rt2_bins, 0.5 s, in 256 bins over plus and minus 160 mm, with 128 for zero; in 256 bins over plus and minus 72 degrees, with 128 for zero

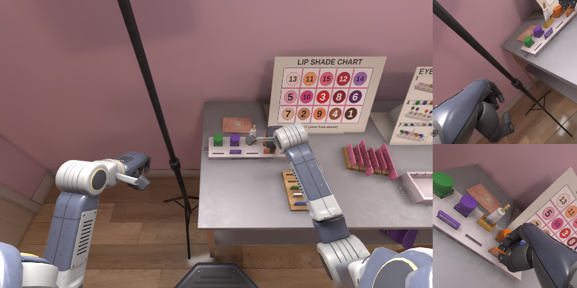R 551 -205 53, 1 -12 -99, 100 -1 1, 0, tips 15 39 124, 23 54 126, 5 54 125, -10 42 56, -22 41 51. L 402 228 97, 0 0 -100, -98 20 0, 11, tips 17 -29 107, 17 -65 108, 6 -43 74, -10 -40 66, -22 -39 59. Base. Head 0 53. Camera 107 0 663, 60 0 -80, 0 -100 0

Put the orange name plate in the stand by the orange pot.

0 128 125 123 141 128 128 255 128 128 128 128 128 128 128 128 128 128 128 128 128 128 128 128 128 128 128 128 128 227 128 128 128 128 128 128 128 128 128 128 128 128 128 128 128 128 128 128 128 128
